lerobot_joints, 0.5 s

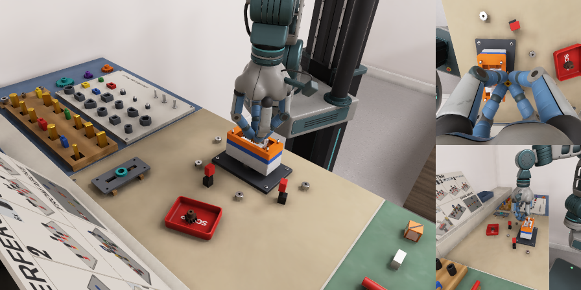R joints -49 2 -1 107 0 73 70, 388 360 138, 1 1 -100, 92 -39 0, 9, tips 0 -14 157, 13 0 157, 0 14 158, -15 0 157. Torso joints 519. Base. Camera 740 841 537, -38 -71 -60, -89 45 3
{"j1.pos": -48.7, "j2.pos": 1.6, "j3.pos": -0.8, "j4.pos": 106.8, "j5.pos": -0.2, "j6.pos": 73.3, "j7.pos": 70.0, "grip.pos": 6, "thumb_x.pos": 0.0, "thumb_y.pos": -14.4, "thumb_z.pos": 157.3, "index_x.pos": 13.2, "index_y.pos": 0.0, "index_z.pos": 157.5, "middle_x.pos": 0.0, "middle_y.pos": 13.7, "middle_z.pos": 157.8, "ring_x.pos": -15.0, "ring_y.pos": 0.0, "ring_z.pos": 157.2, "t1.pos": 518.9, "forward.pos": 0.0, "left.pos": 0.0, "turn_left.pos": 0.0}

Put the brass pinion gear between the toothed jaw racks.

{"j1.pos": -47.8, "j2.pos": 2.2, "j3.pos": -9.3, "j4.pos": 115.5, "j5.pos": -0.2, "j6.pos": 73.9, "j7.pos": 69.9, "grip.pos": 0, "thumb_x.pos": 0.0, "thumb_y.pos": -10.2, "thumb_z.pos": 155.2, "index_x.pos": 5.3, "index_y.pos": 0.0, "index_z.pos": 153.4, "middle_x.pos": 0.0, "middle_y.pos": 5.2, "middle_z.pos": 153.5, "ring_x.pos": -8.2, "ring_y.pos": 0.0, "ring_z.pos": 153.9, "t1.pos": 518.9, "forward.pos": 0.2, "left.pos": 0.0, "turn_left.pos": 0.0}
